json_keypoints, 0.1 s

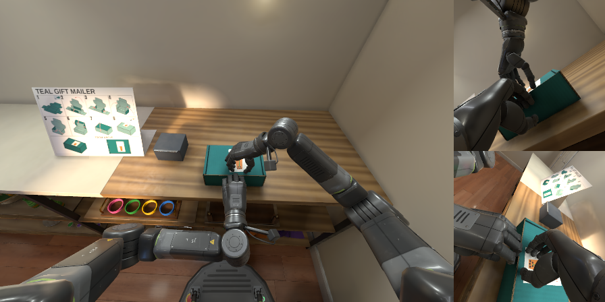R 440 -48 891, 1 1 -100, 28 96 2, 32, tips 14 24 123, 20 71 125, 4 71 124, -13 73 122, -28 75 109. L 394 -43 851, 71 -2 -70, -70 1 -71, 21, tips 15 -28 124, 21 -64 125, 4 -64 125, -13 -65 122, -28 -67 109. Base. Head 0 45. Camera 96 -1 1371, 67 0 -74, 0 -100 0
{"right": {"points": [438.2, -49.2, 1010.8, 432.4, -72.6, 890.4, 446.8, -22.6, 891.2], "thumb": [14.2, 24.1, 123.4], "index": [20.5, 71.1, 124.8], "middle": [4.0, 71.3, 124.4], "ring": [-12.7, 73.5, 122.1], "little": [-27.7, 74.7, 109.1]}, "left": {"points": [309.3, -41.1, 935.6, 379.9, -43.2, 836.4, 408.8, -43.7, 865.6], "thumb": [14.9, -28.2, 123.9], "index": [20.8, -64.3, 124.9], "middle": [4.1, -64.4, 125.1], "ring": [-12.7, -65.1, 121.9], "little": [-27.8, -66.7, 108.7]}, "base": [0.0, 0.0, 0.000], "head": [-0.001, 0.784]}

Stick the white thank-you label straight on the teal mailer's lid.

{"right": {"points": [436.9, -49.2, 1004.7, 428.8, -76.3, 884.5, 444.8, -20.4, 884.9], "thumb": [15.6, 19.6, 124.8], "index": [21.5, 72.9, 125.7], "middle": [4.0, 73.3, 125.4], "ring": [-12.7, 73.4, 122.1], "little": [-27.6, 74.6, 109.0]}, "left": {"points": [309.9, -41.1, 935.4, 380.2, -43.2, 836.0, 409.7, -43.7, 865.6], "thumb": [14.8, -28.4, 123.9], "index": [20.8, -63.9, 124.9], "middle": [4.1, -66.1, 126.2], "ring": [-12.8, -65.3, 121.9], "little": [-28.1, -66.7, 108.7]}, "base": [0.0, -0.1, 0.000], "head": [-0.004, 0.784]}
